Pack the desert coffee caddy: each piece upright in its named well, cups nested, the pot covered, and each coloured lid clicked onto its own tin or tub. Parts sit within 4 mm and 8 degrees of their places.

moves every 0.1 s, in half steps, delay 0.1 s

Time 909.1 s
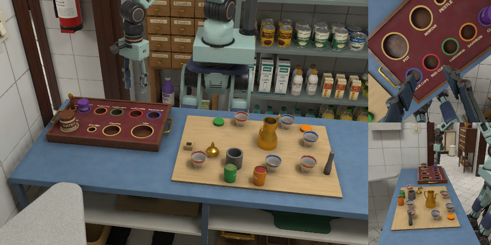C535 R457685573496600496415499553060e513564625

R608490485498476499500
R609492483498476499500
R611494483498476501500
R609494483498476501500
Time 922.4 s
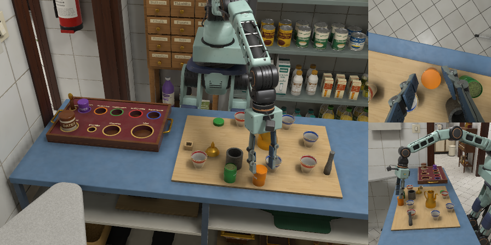C535 R560702480506598480405500468056e543610578

R500502500
R499512502
R498524507
R496528507
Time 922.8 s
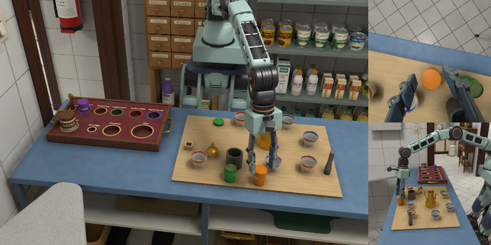C535 R560704481506598480405500468056e543610578

R497522505
R499514504
hold
hold
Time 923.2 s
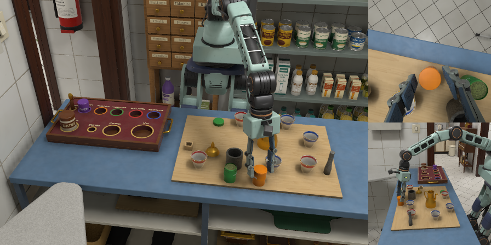C535 R560708482506598480405500468056e543610578

R500500500500500500474
hold
R500500500
hold
hold
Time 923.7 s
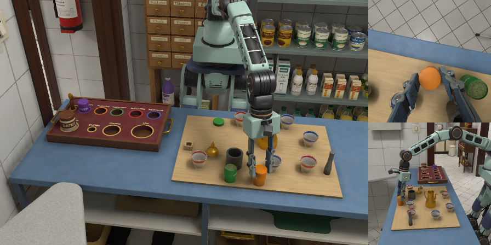C535 R560708482506598480405500468044e543610578

hold
R500496500
R498476501
R495450503
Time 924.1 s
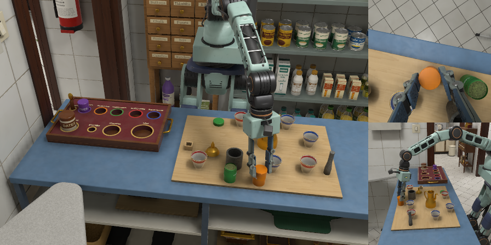C535 R560707482506598480405500468041e543610578

R477428516500506500500
R456420530500514500500
R433428545502520499500
R421444554502524499500
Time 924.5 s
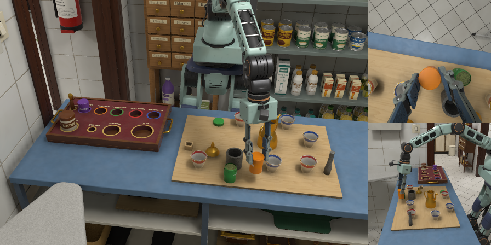C535 R555694485505598479404499473041e540599583

R416460558502524499500
R413468561502524499500
R411474561502524499500
R411478561501522502500
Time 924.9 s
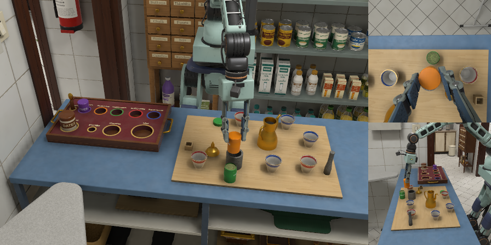C535 R537684497502598479400500490041e533583594

R407482564501524502500
R409486564502524499500
R407490564502524499500
R409492564502524501500
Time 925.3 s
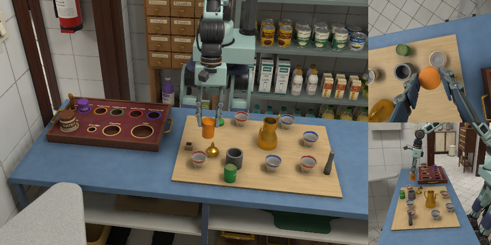C535 R520680509498598478400500506041e527573605

R411494563501524502500
R409496562500524500500
R407500564502524499500
R407500564502522499500
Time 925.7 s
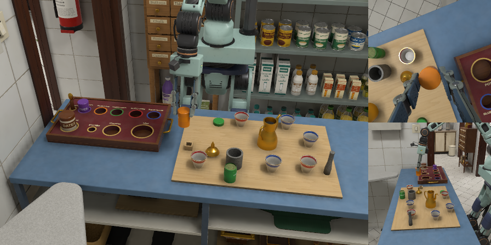C535 R497678524494598479403500526041e523568613

R407502564500524500500
R407504564501524502500
R409506564502524501500
R409508564502524499500
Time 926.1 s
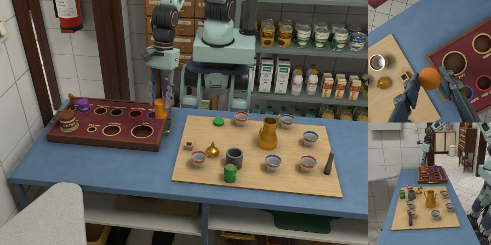C535 R477679538491598481409500542041e518565619

R409510564500524500500
R407512564501524502500
R409514564501524502500
R409516562501524502500
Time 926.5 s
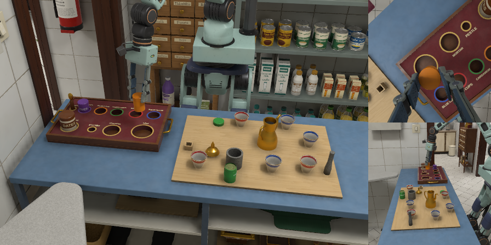C535 R457681551488598483418500558041e512565622

R409520562500524500500
R411524563500524500500
R411528563501524502500
R415532560501522502500
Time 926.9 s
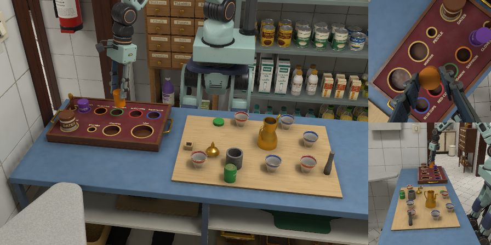C535 R437685565485598486430500572041e504568623

R418542557501522502500
R427550551500520500500
R451550534500514500500
R474542517
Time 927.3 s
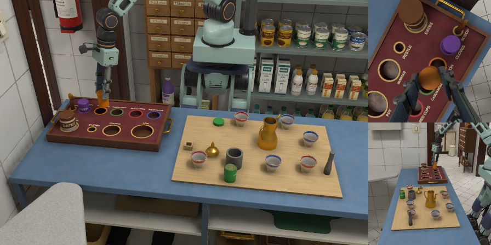C535 R420694577483598489443499582041e494575622

R491524506
hold
hold
hold
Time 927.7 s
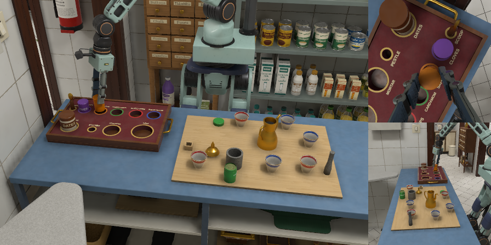C535 R416700579483598489445499583041e490578621

hold
R499502498
R499506498
R499508498
R499510498
